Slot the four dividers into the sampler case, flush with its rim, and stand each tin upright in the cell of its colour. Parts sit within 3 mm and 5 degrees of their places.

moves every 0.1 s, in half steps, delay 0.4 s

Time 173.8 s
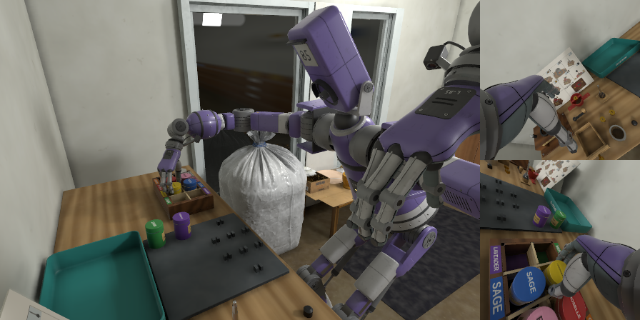C521 R434614480501600499470500405053t515511624i524579626m506579625r490542557e502567541 L542544317500600500593500536096t515512623i521394624m504394625r487393622e603558328

R501476498m500505500r500500502
R504458489t500497500i500503500
R507448474
R517464445500502500500
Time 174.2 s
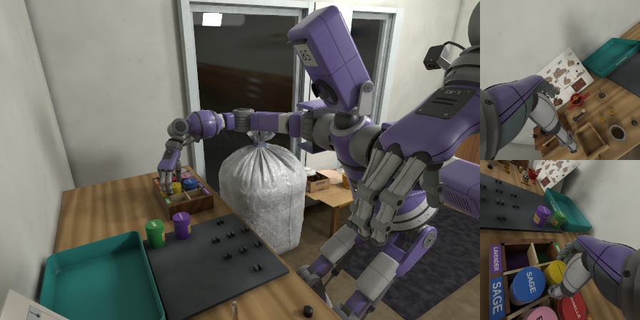C521 R434614480501600499470500405057t515511624i524582625m506583625r490540564e502567541 L542544317500600500593500536096t515512623i521394624m504394625r487393622e603558328

R526488416e487488482
R529498406499502502500e482488474
R530500405499504502500
R530500405
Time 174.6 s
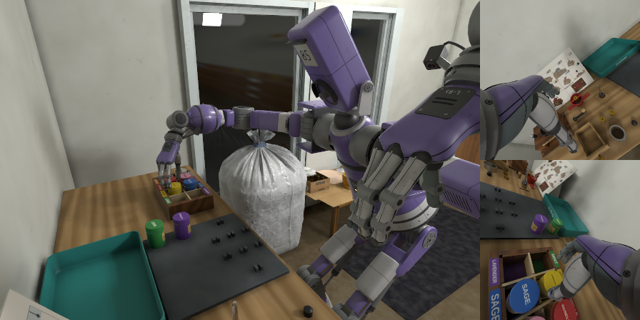C521 R435605476501600499469500405064t515507624i524586626m506587625r490540566e501564540 L542544317500600500593500536096t515512623i521394624m504394625r487393622e603558328

R530498405500502500500
R529500406502502501500
R528502408502502501500e480488450
R527500414499504502500e481484448
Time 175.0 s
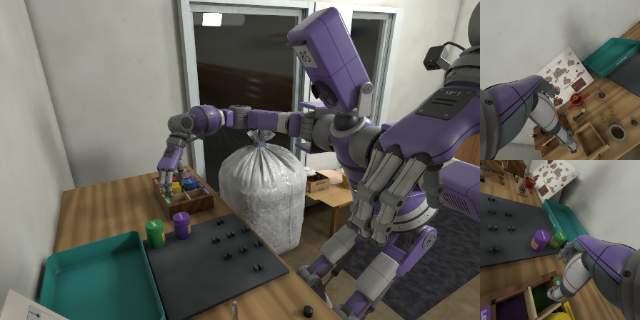C521 R442605456501600499467499406064t515507624i524586626m506587625r490540566e498562535 L542544317500600500593500536096t515512623i521394624m504394625r487393622e603558328

R523500430e484492455
R514508455e490500469
R505516482
R502512497
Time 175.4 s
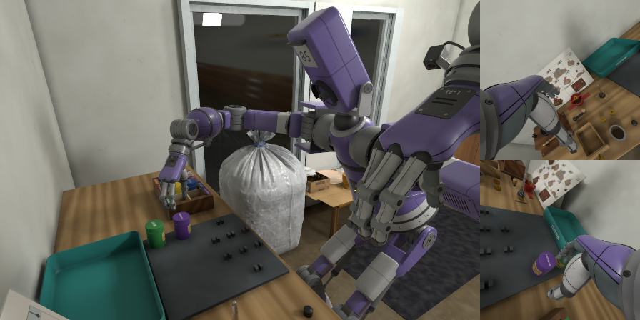C521 R448605435500600500466500406064t515507624i524586626m506587625r490540566e493561524 L542544317500600500593500536096t515512623i521394624m504394625r487393622e603558328

hold
hold
R498506499
R498516499501500498500
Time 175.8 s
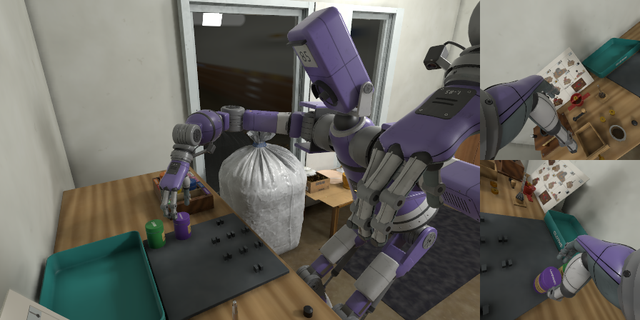C521 R451607427500600500465500406064t515507624i524586626m506587625r490540566e490560517 L542544317500600500593500536096t515512623i521394624m504394625r487393622e603558328

R497530501
R500536500t500503500i500498500m500497500
R500530500t500505500i500495500m500495500
R500522500t500505500m500495500
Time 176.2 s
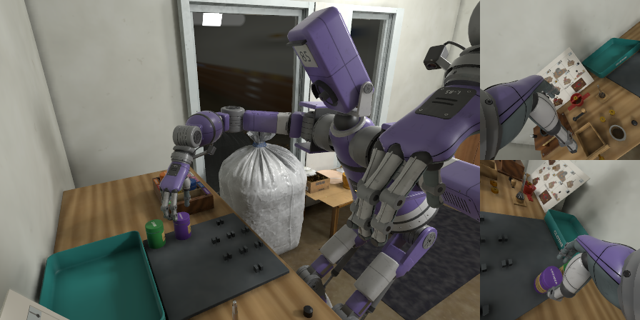C521 R451608427500600500465500406064t515507624i524586626m506587625r490540566e490561517 L542544317500600500593500536096t515512623i521394624m504394625r487393622e603558328

Rt500504500i500495500m500495500
Rt500504500i500495500m500495500
Rt500504500i500495500m500495500
R500500500t500504500i500495500m500495500
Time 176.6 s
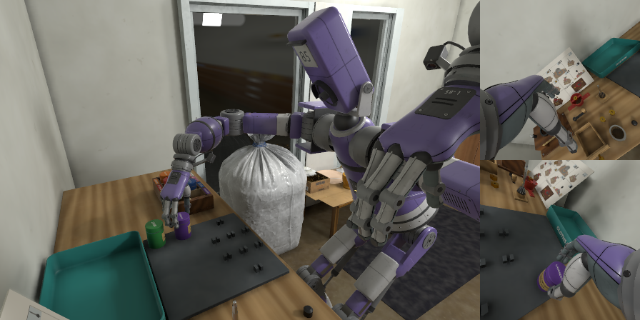C521 R451615427500600500465500406056t515511624i524582626m506583625r490540566e490564517 L542544317500600500593500536096t515512623i521394624m504394625r487393622e603558328

Rt500504500i500495500m500495500
Rt500499500i500494500m500495500
Rt500503499i500498499m500498499
Rt501511498i499497499m500497498r500501498
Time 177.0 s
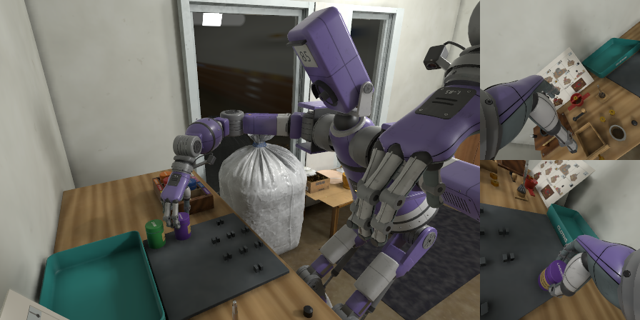C521 R451615427500600500465500406048t515515624i524577626m506577625r490540566e490564517 L542544317500600500593500536096t515512623i521394624m504394625r487393622e603558328

R500498500t501519497i499495499m500495498r500500497
R500488500t501519497i499492499m500493498
R500474500i499490498m500491498r500500497
R500452500r500500497
R501434503e502468501
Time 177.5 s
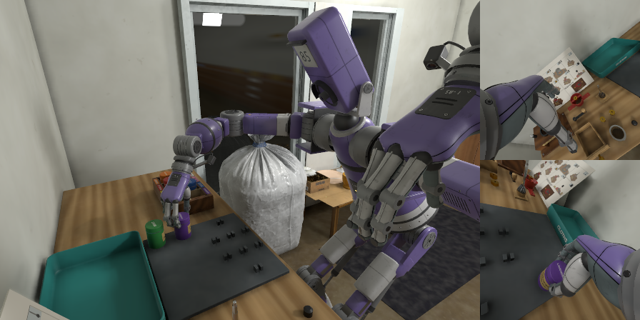C521 R451615427500600500465500406044t515516624i524575625m506575625r490540565e490564517 L542544317500600500593500536096t515512623i521394624m504394625r487393622e603558328

R501422514i499491499r500500497e506460510
R503422531e509462521
R506444560500498500500
R507472586500496500500r500501498
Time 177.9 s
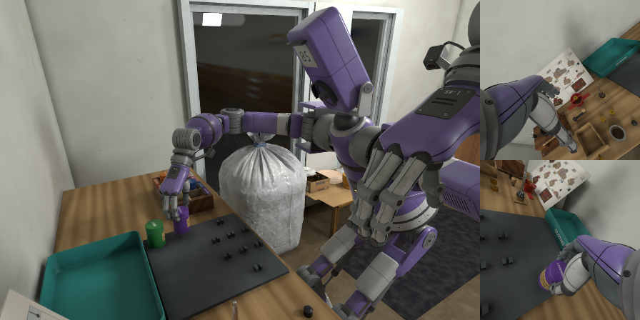C521 R451606427500600500465500406043t515517624i524575625m506574625r490540560e490560517 L542544317500600500593500536096t515512623i521394624m504394625r487393622e603558328

R509492599
R509498599501496498500
R509500599501496498500r500501499
R508500601500496500500e543508567
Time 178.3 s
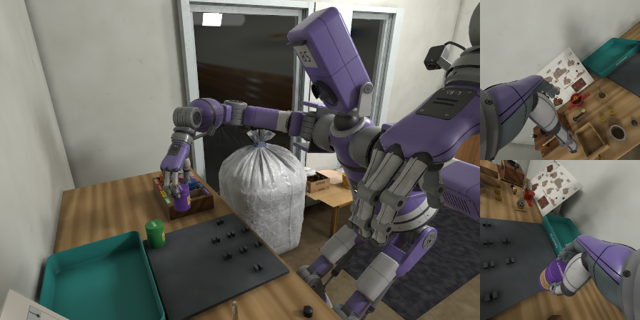C521 R452594440500600500466500406043t515517624i524575626m506575625r490541558e494556527 L542544317500600501593500536096t515512623i521394624m504394625r487393622e603558328

R507500591e543504558
R508500577501498498500r499501499
R505506549501498498500
R503510524
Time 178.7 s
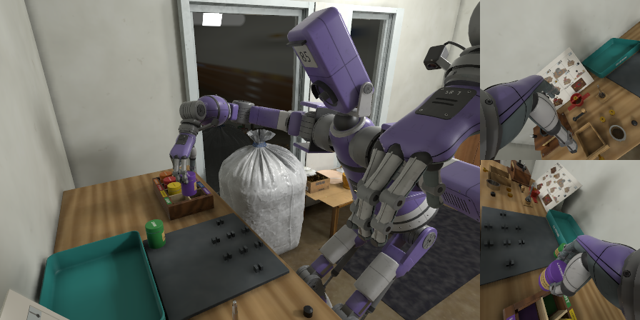C521 R453593459500600500468500405043t515517624i524575626m506575625r490542556e501558539 L542544317500600501593500536096t515512623i521394624m504394625r487393622e603558328

R500508509
R499502502
hold
hold
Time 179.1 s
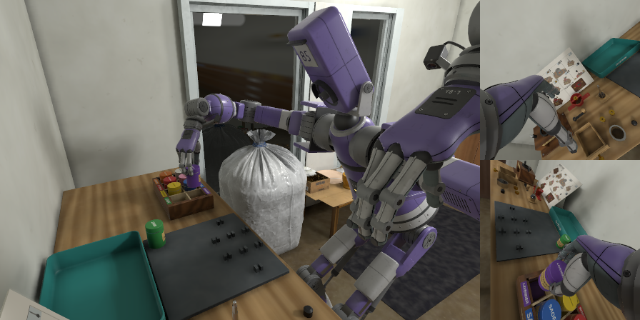C521 R455594473500600500470500405043t515517624i524575626m506575625r489543555e508560549 L542544317500600500593500536096t515512623i521394624m504394625r487393622e603558328

R499506502499498497500
R500518504
R500536504499500497500
R499550502
R500558500
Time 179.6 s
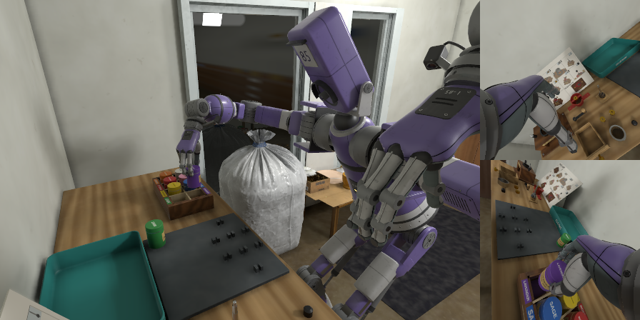C521 R455595473500600500470500405043t515517624i524575626m506575625r489543555e509560550 L542544317500600500593500536096t515512623i521394624m504394625r487393622e603558328

R500556500
R502546501
R502534501
R500524500
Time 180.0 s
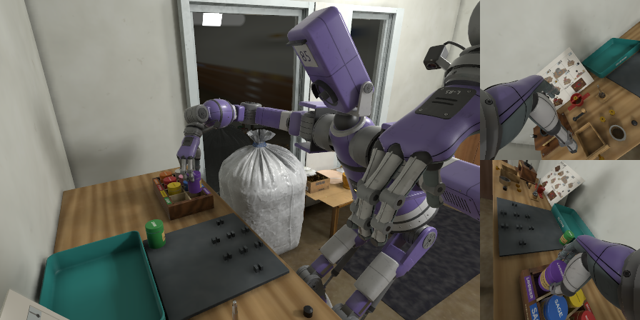C521 R455602474502600499470500405043t515517624i524575626m506575625r489543555e509562550 L542544317500600500593500536096t515512623i521394624m504394625r487393622e603558328

R498514499
R500508500
hold
hold
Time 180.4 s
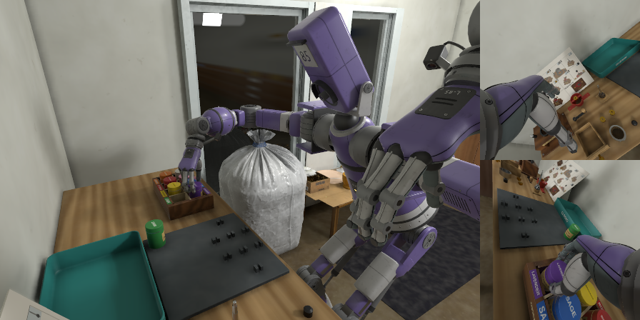C521 R455612474502600499470500405043t515517624i524575626m506575625r489543555e510565551 L542544317500600500593500536096t515512623i521394624m504394625r487393622e603558328

hold
Rt501509499i499495499m500496499
Rt500501500i500499500m500499500
Rt500499500i500501500m500501500
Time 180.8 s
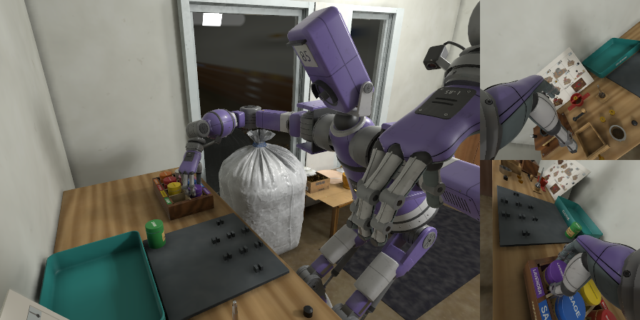C521 R455614474502600499470500405043t515517624i524575626m506575625r489543555e510566551 L542544317500600500593500536096t515512623i521394624m504394625r487393622e603558328

Rt500499500i500502500m500502500
Rt500499500i500503500m500503500
Rt500498500i500503500m500503500
Rt500496500i500504500m500504500
Rt500498500i500504500r500499503
Rr500499505
Rm500501500r500499506
R500494500t500496500i500505500m500505500r501499506
R500482500t500495500m500506500r501499505
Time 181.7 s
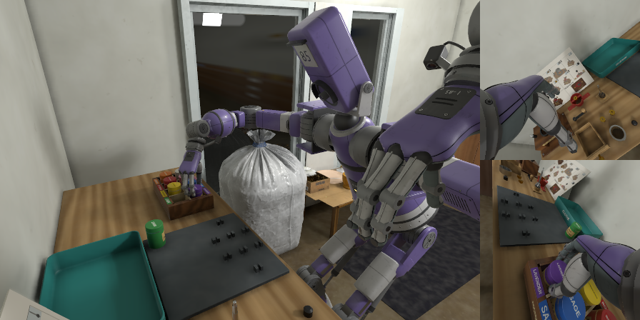C521 R455614474502600499470500405051t515513624i524579626m506579625r489543555e510566551 L542544317500600500593500536096t515512623i521394624m504394625r487393622e603558328

R496466491r501499504e494484494
R490450476500498500500r500499502e481476480
R482454454500496500500
R471476424500494500500
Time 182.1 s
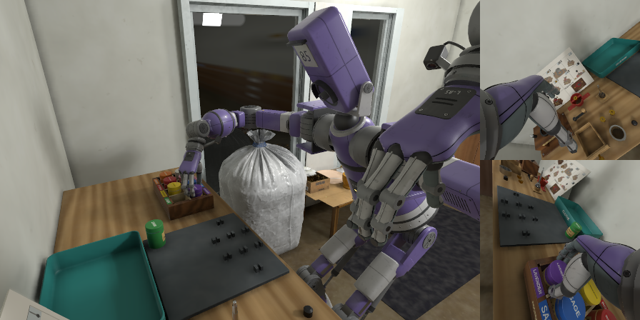C521 R455614474502600499470500405056t515511624i524583626m506582625r490541562e510566551 L542544317500600500593500536096t515512623i521394624m504394625r487393622e603558328

R465496407502494501500
R462500399501494503500
R463502402499494502500
R463502402499494502500
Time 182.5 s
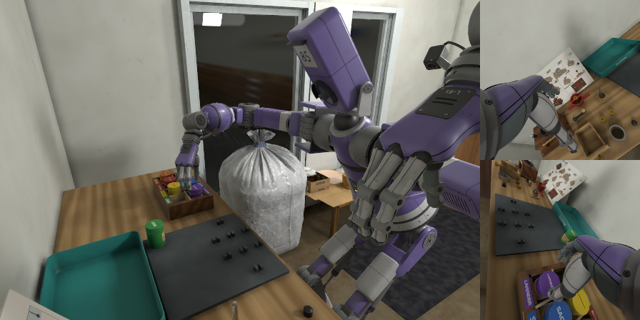C521 R453605469502600499471500404064t515507624i524586626m506587625r490540566e506562547 L542544317500600500593500536096t515512623i521394624m504394625r487393622e603558328

R462500404501494503500e464496400
R461500401501492503500e470494390
R463500406498492503500e479498393
R467500415498494503500
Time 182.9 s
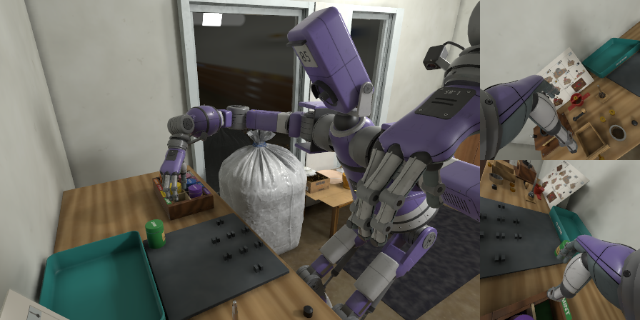C521 R445604448502600500476500403064t515507624i524586626m506587625r490540566e494562528 L542544317500600500593500536096t515512623i521394624m504394625r487393622e603558328

R475504438
R487514465
R493516487
hold
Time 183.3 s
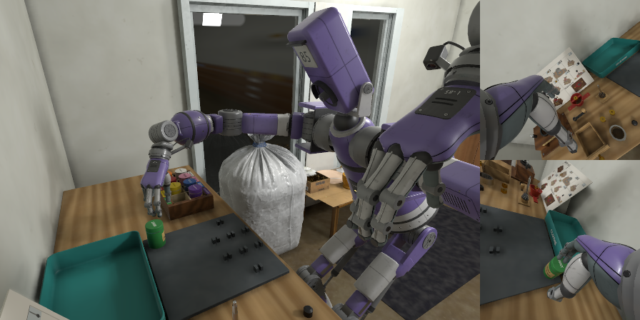C521 R437605427501600500482500402064t515507624i524586626m506587625r490540566e488561505 L542544317500600500593500536096t515512623i521394624m504394625r487393622e603558328

hold
hold
R500506500502498501500
R499516502
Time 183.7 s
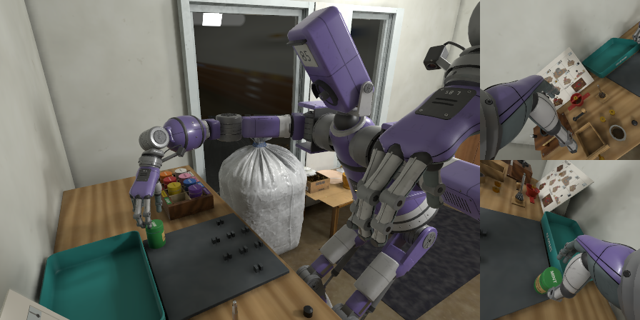C521 R434607418501600500483500401064t515507624i524586626m506587625r490540566e488563493 L542544317500600500593500536096t515512623i521394624m504394625r487393622e603558328

R499530502
R499536502t500504500i499498500m500497500
R500532500t500506500i499496500m500495500
R500518500i500496500m500495500
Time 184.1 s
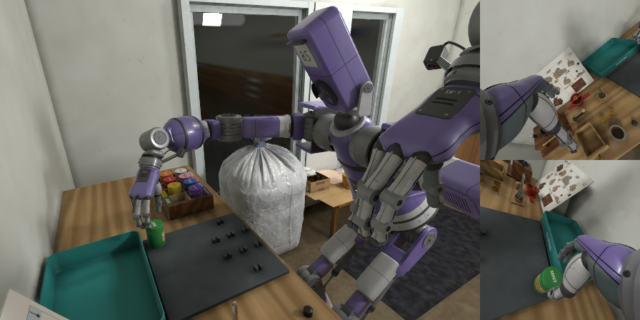C521 R433607418500600500483500401064t515507624i524586626m506587625r490540566e488563493 L542544317500600500593500536096t515512623i521394624m504394625r487393622e603558328

R500510500t500505500i500496500m500495500
Rt500504500i500495500m500495500
Rt500504500i500495500m500495500
Rt500504500i500495500m500495500
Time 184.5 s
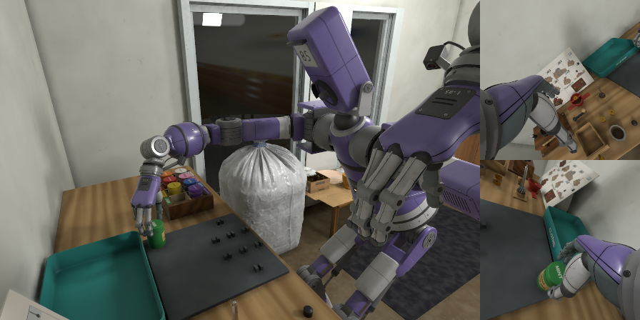C521 R433614418500600500484500401059t515510624i524584626m506584625r490540566e488566493 L542544317500600500593500536096t515512623i521394624m504394625r487393622e603558328

Rt500504500i500495500m500495500
Rt500499500i500495500m500499500
Rt500504500i500498500m500499500
Rt501512499i500496499m500496499r500501498
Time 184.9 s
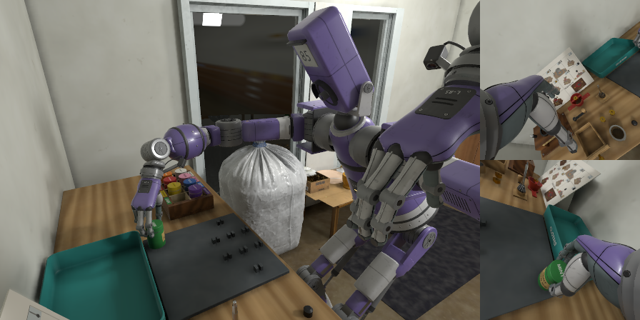C521 R433615418500600500484500401048t515515624i524579626m506578625r490540566e488567493 L542544317500600500593500536096t515512623i521394624m504394625r487393622e603558328

R500498500t502519497i499494499m500492498r500500497
R500488500i499492499
R500474500t501518496i499490498m500490497r500500497
R500450500i499489498r500500497
R501428503t501517497e500458500
